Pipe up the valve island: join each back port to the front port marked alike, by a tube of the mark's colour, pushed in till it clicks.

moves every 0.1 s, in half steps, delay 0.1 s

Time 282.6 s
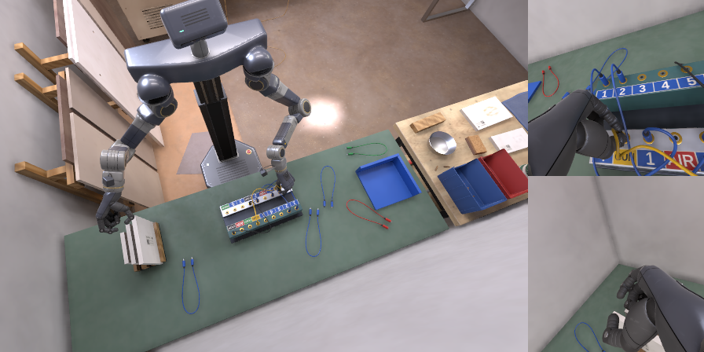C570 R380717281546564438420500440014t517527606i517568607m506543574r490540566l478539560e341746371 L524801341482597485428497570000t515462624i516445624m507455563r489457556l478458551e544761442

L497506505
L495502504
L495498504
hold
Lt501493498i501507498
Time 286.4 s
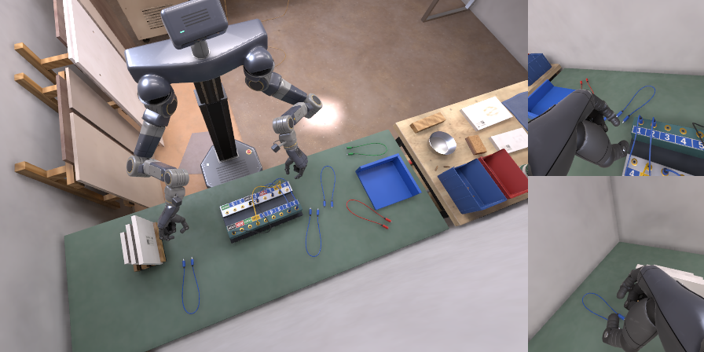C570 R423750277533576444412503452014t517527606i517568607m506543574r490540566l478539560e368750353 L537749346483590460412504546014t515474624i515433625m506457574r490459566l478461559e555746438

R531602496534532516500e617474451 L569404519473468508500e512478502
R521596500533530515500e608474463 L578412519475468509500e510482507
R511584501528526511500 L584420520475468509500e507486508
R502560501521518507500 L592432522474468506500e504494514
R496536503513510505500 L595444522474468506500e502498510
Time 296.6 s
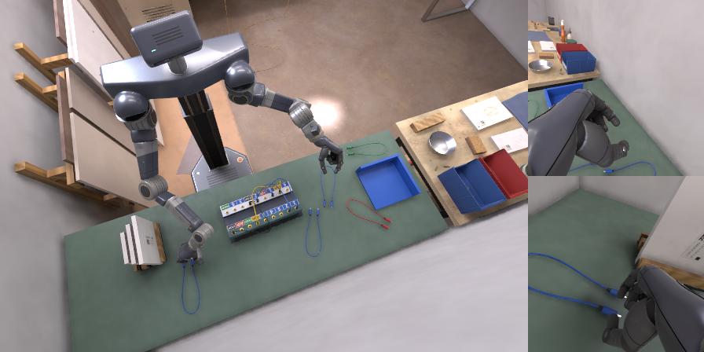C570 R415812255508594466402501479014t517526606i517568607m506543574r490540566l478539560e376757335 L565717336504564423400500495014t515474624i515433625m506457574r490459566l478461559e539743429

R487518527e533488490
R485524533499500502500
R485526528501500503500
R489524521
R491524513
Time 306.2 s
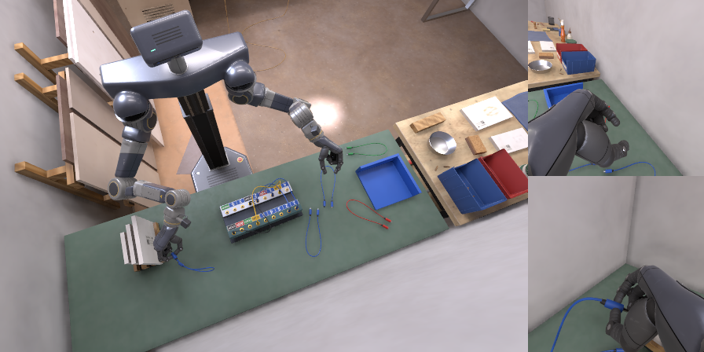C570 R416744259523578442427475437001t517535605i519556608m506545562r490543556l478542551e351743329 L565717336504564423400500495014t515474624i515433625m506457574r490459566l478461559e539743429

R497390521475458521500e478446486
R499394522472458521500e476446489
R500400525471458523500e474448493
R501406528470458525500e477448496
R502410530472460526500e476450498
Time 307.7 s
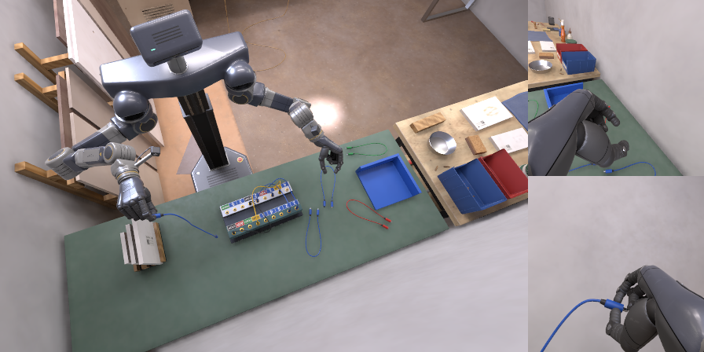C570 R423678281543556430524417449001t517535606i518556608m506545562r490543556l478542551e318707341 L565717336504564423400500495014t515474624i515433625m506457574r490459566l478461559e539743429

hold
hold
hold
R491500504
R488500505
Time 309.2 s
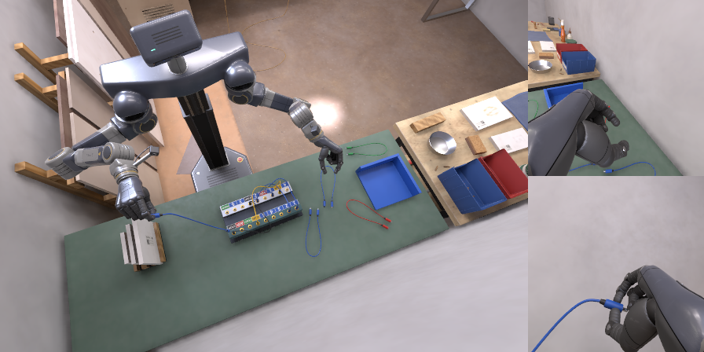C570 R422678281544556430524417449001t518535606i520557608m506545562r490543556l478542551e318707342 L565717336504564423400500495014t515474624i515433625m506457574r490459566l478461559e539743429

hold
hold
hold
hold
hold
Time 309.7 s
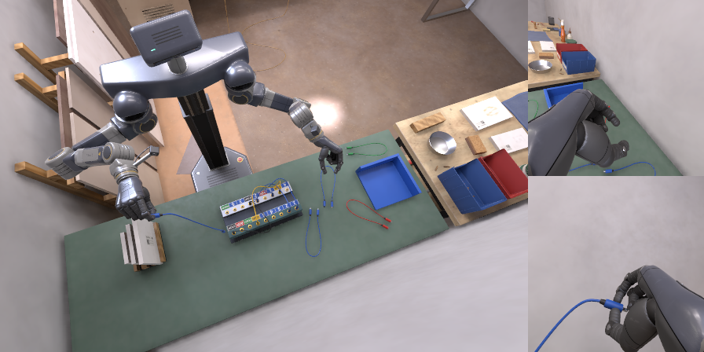C570 R422678281544556430524417449001t518535606i520557608m506545562r490543556l478542551e318707342 L565717336504564423400500495014t515474624i515433625m506457574r490459566l478461559e539743429

hold
hold
hold
hold
hold
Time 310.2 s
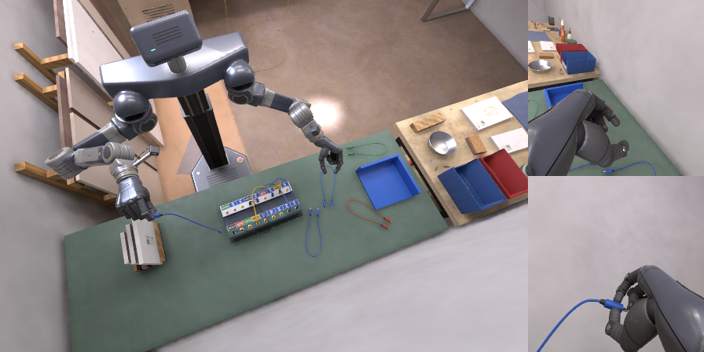C570 R422678281544556430524417449001t518535606i520557608m506545562r490543556l478542551e318707342 L565717336504564423400500495014t515474624i515433625m506457574r490459566l478461559e539743429

hold
hold
hold
hold
hold
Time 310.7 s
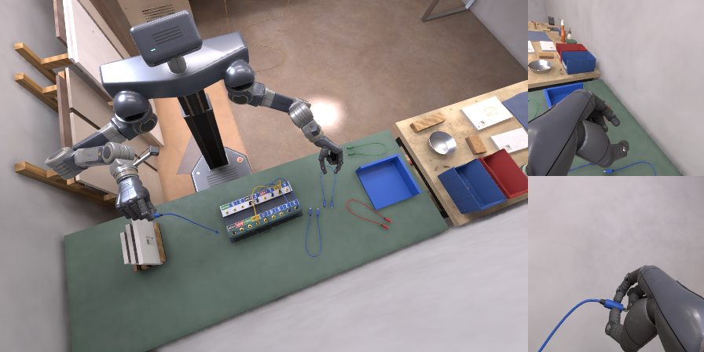C570 R422678281544556430524417449001t518535606i520557608m506545562r490543556l478542551e318707342 L565717336504564423400500495014t515474624i515433625m506457574r490459566l478461559e539743429

hold
hold
hold
hold
hold
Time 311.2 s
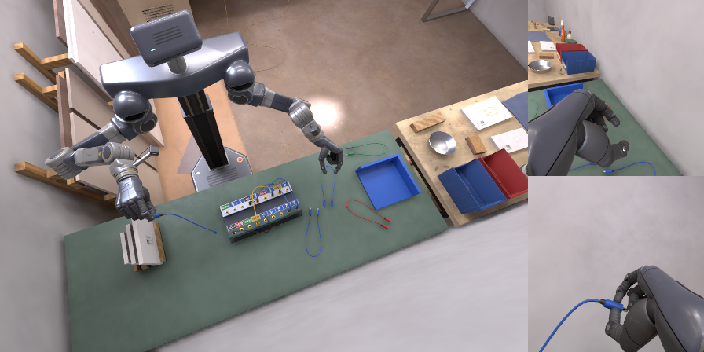C570 R422678281544556430524417449001t518535606i520557608m506545562r490543556l478542551e318707342 L565717336504564423400500495014t515474624i515433625m506457574r490459566l478461559e539743429

hold
hold
hold
hold
hold
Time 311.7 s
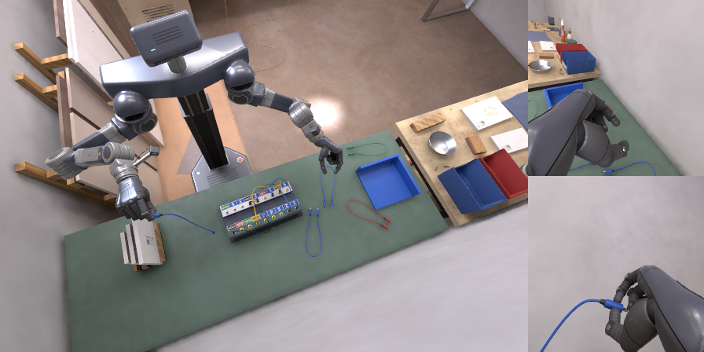C570 R422678281544556430524417449001t518535606i520557608m506545562r490543556l478542551e318707342 L565717336504564423400500495014t515474624i515433625m506457574r490459566l478461559e539743429

hold
hold
hold
hold
hold
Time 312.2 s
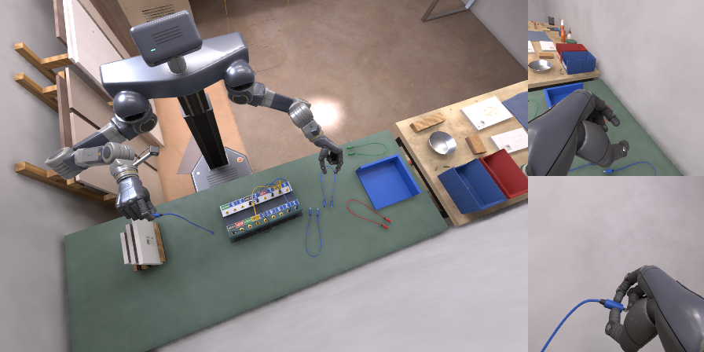C570 R422678281544556430524417449001t518535606i520557608m506545562r490543556l478542551e318707342 L565717336504564423400500495014t515474624i515433625m506457574r490459566l478461559e539743429

hold
hold
hold
hold
hold
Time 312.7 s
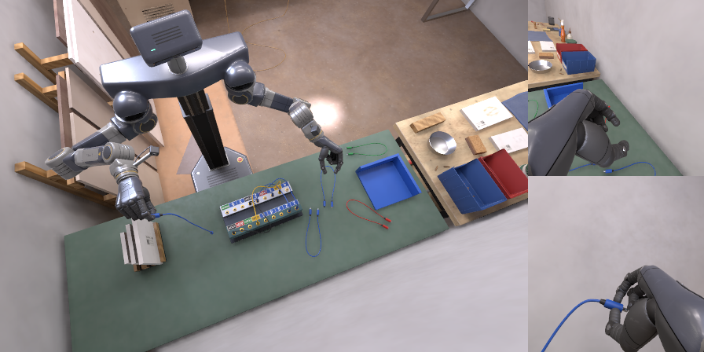C570 R422678281544556430524417449001t518535606i520557608m506545562r490543556l478542551e318707342 L565717336504564423400500495014t515474624i515433625m506457574r490459566l478461559e539743429

hold
hold
hold
hold
hold
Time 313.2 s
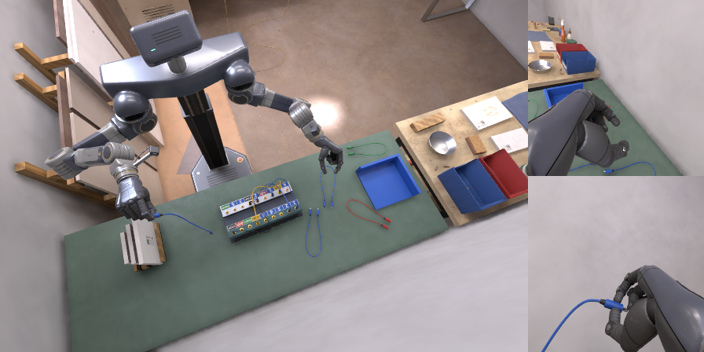C570 R422678281544556430524417449001t518535606i520557608m506545562r490543556l478542551e318707342 L565717336504564423400500495014t515474624i515433625m506457574r490459566l478461559e539743429

hold
hold
hold
hold
L482500499503502499500
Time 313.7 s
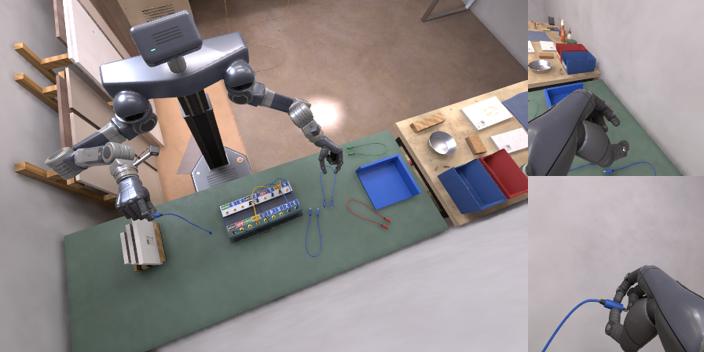C570 R422678281544556430524417449001t518535606i520557608m506545562r490543556l478542551e318707342 L565717336504564423400500495014t515474624i515433625m506457574r490459566l478461559e539743429

L467502493505506498500
L442504482509512496500
L417508473514518496500e507482458
L396512466516524495500e507476449
L383514464520526493500e505474437
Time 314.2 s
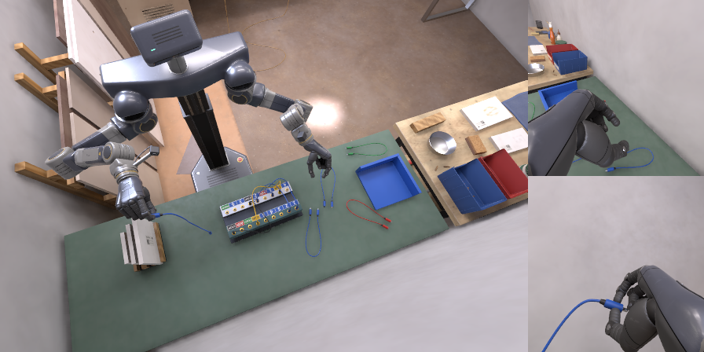C570 R422678281544556430524417449001t518535606i520557608m506545562r490543556l478542551e318707342 L548720330497572430400504509014t515474624i515433625m506457574r490459566l478461559e541739422

L380518462520526493500e500474429
L380520462520526493500e495476426
L380524462522526494500e488476421
L380526462522526494500e480482419
L381530463520528493500e473486424
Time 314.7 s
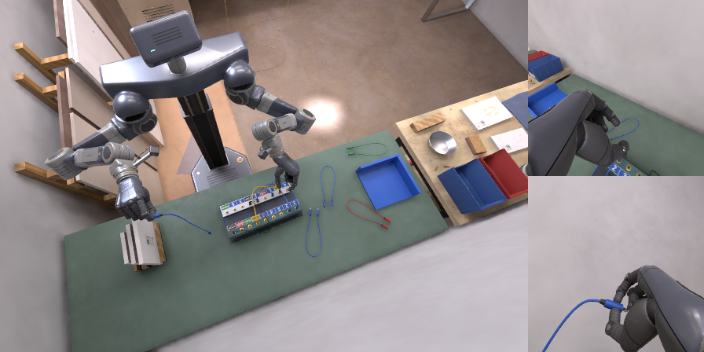C570 R422678281544556430524418449001t518535606i520557608m506545562r490543556l478542551e318707342 L519726320488583446405507531014t515474624i515433625m506457574r490459566l478461559e540732406

L381532463520528493500e468486425
L381536463522526494500e462488427
L384540462521526495500e455494432
L386546463519526494500e451500439
L387552466517524493500e448504444
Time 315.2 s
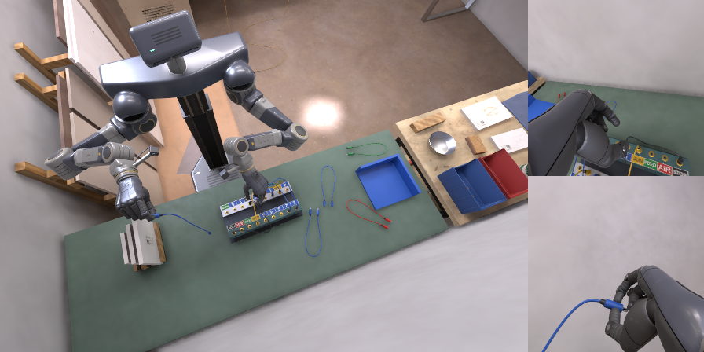C570 R422678281544556430524418449001t518535606i520557608m506545562r490543556l478542551e318707342 L487736310483593468417504555014t515474624i515433625m506457574r490459566l478461559e529726383

L390558467516520495500e445508450
R494498503 L394564469514516496500e444512456
L400572471508512498500
L407580474503508499500
L420592479
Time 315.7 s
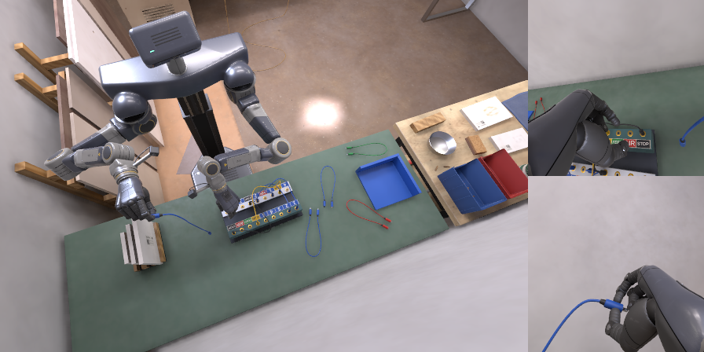C570 R422678281543556430524418449001t518535606i520557608m506545562r490543556l478542551e318707341 L457757300483597482427500568014t515474624i515433625m506457574r490459566l478461559e508730366

L433600484500500500500e462538495
L449596488e472534501
L465586493e483534507
Rt502506497i500493496 L479564497e493526510
L488538500
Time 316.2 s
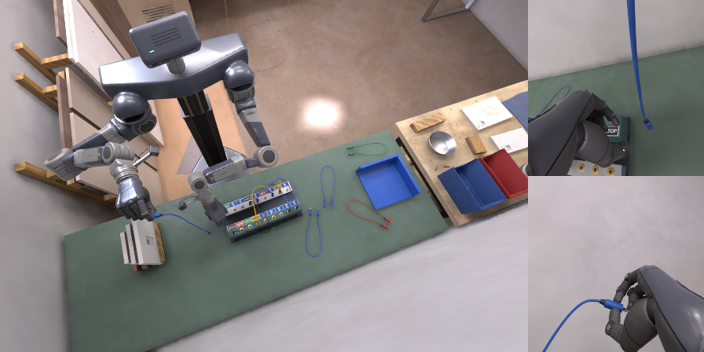C570 R422678281543556430524418449001t518535606i519557608m506545562r490543556l478542551e318707341 L445781296483597482427500568014t515474624i515433625m506457574r490459566l478461559e499740365

L494518503
hold
hold
hold
hold
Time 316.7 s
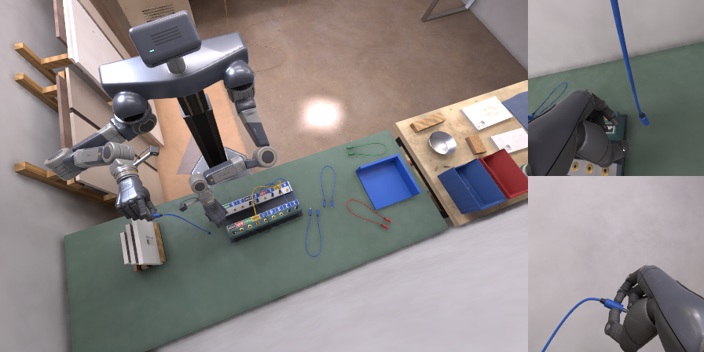C570 R422678281544556430524418449001t519534606i518557608m506545562r490543556l478542551e318707341 L445783296483597482427500568014t515474624i515433625m506457574r490459566l478461559e498741366

hold
L496500503
hold
hold
L496500503
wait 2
L493504492501500503500
L490506481501500507500
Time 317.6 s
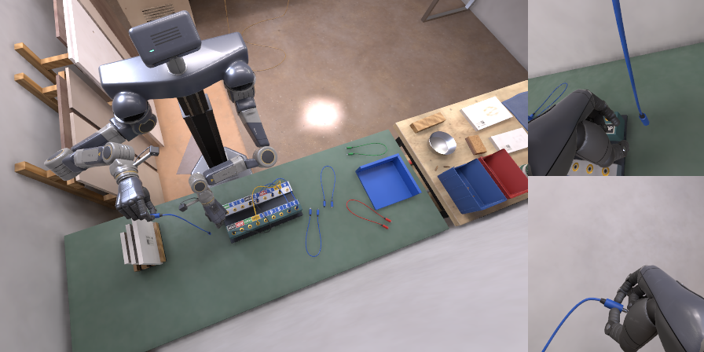C570 R422678281544556430524418449001t519534606i518557608m506545562r490543556l478542551e318707341 L445782296483597482427500568014t515474624i515433625m506457574r490459566l478461559e498740366

L488508473501500510500
L484510466501500510500
L482506470501500507500
L479500480
L482500488
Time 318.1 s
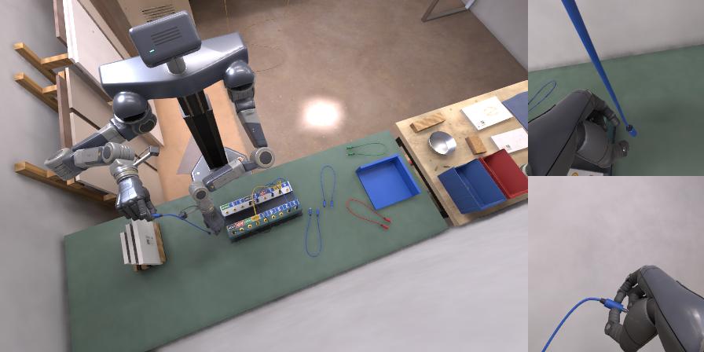C570 R422678281544556430524418449001t519534606i518557608m506545562r490543556l478542551e318707341 L442784288475595483427493568014t515474624i515433625m506457574r490459566l478461559e495740364

L486500492
hold
hold
hold
Lt500496500i500504500
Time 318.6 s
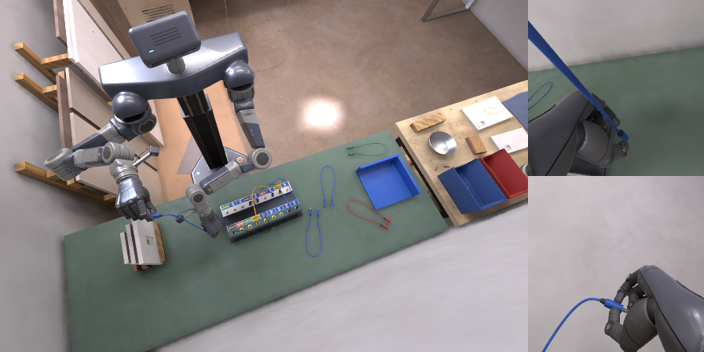C570 R422678281544556430524418449001t519534606i518557608m506545562r490543556l478542551e318707341 L440784286475595483427493568014t515474624i515433625m506457574r490459566l478461559e493740363

hold
Li500504500
Lt500497500i500504500
Lt500497500i500504500
Li500504500
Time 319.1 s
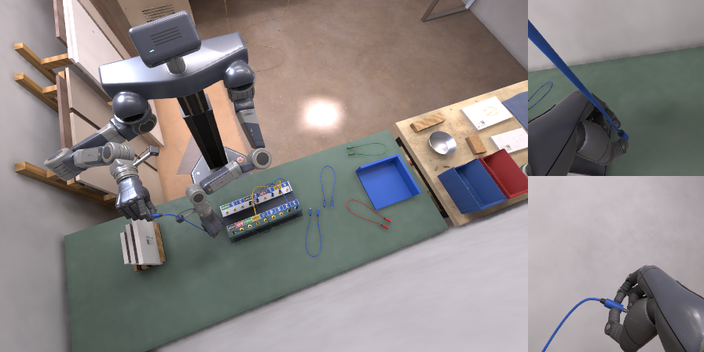C570 R422678281544556430524418449001t519534606i518557608m506545562r490543556l478542551e318707341 L440784286475595483427493568007t515469624i515438625m506457574r490459566l478461559e493740363

Lt500497500i501505500
Lt500497500i501504500
Lt499497500i500504500
Lt500497500i500502500
Li499500500
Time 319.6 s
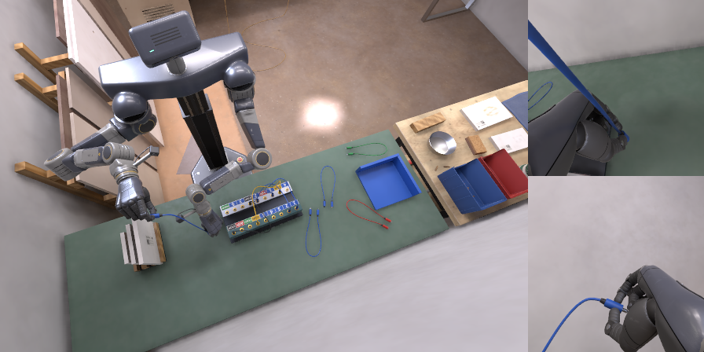C570 R422678281544556430524418449001t519534606i518557608m506545562r490543556l478542551e318707341 L440784286475595483427493568000t515465624i516444626m506457574r490459566l478461559e493740363

Lt501496499i501505498m500500499r500500499
Rt500506497 Lt501492497i502510496m500500497r500500497l501499498
Lt501489496i502513495
Lt501489496m500500497r500500497l501499497
Lm500500497r500500497
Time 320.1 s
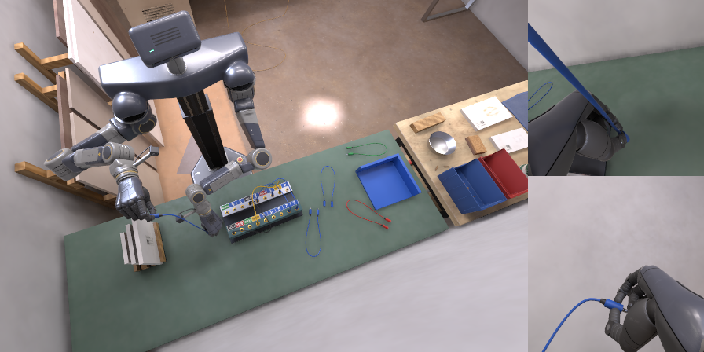C570 R422678281544556430524418449001t518535606i518557608m506545562r490543556l478542551e318707341 L440784286475595483427493568000t516463624i516446625m506457572r490459564l479460557e493740363

Lm500500497l500500498
Lm500500497r500500497l500500498
Lm500500497l500500498
hold
Lm500500497r500499497l500499498
hold
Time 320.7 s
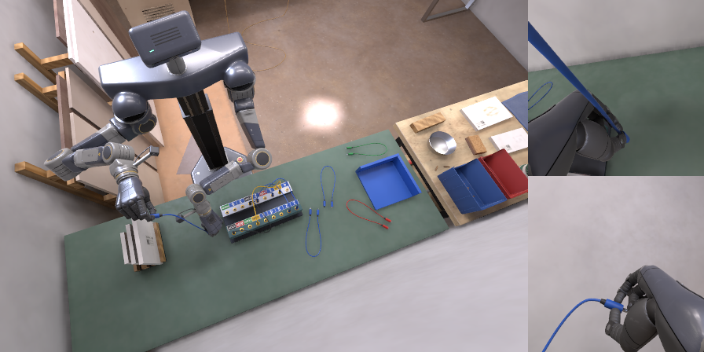C570 R422678281544556430524418449001t518535606i518557608m506545562r490543556l478542551e318707341 L440784286475595483427493568000t516463624i516446625m506456567r490459559l478460554e493740363

Lm500500497r500499497l500499498
hold
hold
R503494506 L500490504m500499498r500499499l500499499
R518488510 L506476506e515484497
R544482515 L524458511e530480500
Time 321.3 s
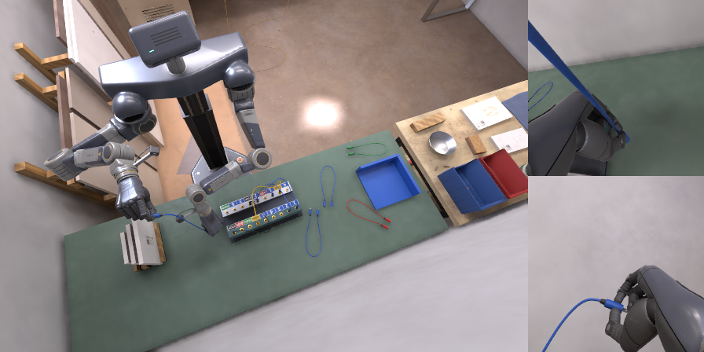C570 R423678281544556430524418449001t518535606i518557608m506545562r490543556l478542551e319706341 L440783286475595483427493568000t516463624i516446625m506456563r490458557l478458551e493739363

R568480521 L541444518501500498500e544480508
R589484528 L563440523499502497500e559480516
R601488532e643482418 L582446529500502496500e572484528
R609494534e651490427 L594458533500502496500e575492538
R610502533e646482450 L597472535500502496500e575500550
